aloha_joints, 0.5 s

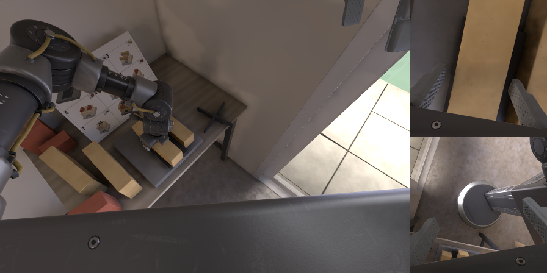R joints 165 8 -138 112 -73 81 -105, 320 -214 1363, -40 -21 -89, -90 25 35, 110. L joints 84 6 -128 98 -66 -24 49, 477 159 825, 22 22 -95, 70 -72 -1, 83. Torso joints 819. Base. Camera 115 -5 1497, 47 -4 -88, -8 -100 0
[1.459, 0.106, -2.240, 1.709, -1.153, -0.415, 0.851, 0.76, 2.872, 0.133, -2.411, 1.962, -1.269, 1.418, -1.831, 1.00, 0.819, 0.000, 0.000, 0.000]

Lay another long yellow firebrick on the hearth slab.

[1.416, 0.119, -2.230, 1.654, -1.138, -0.434, 0.794, 0.39, 2.869, 0.136, -2.408, 1.964, -1.267, 1.416, -1.825, 1.00, 0.820, 0.000, 0.000, 0.000]
